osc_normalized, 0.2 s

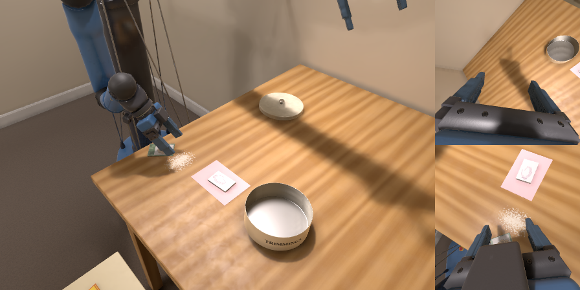R 493 -200 63, 44 34 -83, 61 -80 0, 76. L 842 140 448, 58 -6 -81, -68 -59 -44, 94. Camera 1115 -569 673, -56 50 -66, 67 74 -1

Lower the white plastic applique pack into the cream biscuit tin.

[-0.216, -0.044, 0.010, 0.008, -0.016, 0.184, -0.70, 0.000, 0.000, 0.000, 0.000, 0.000, 0.000, -1.00]
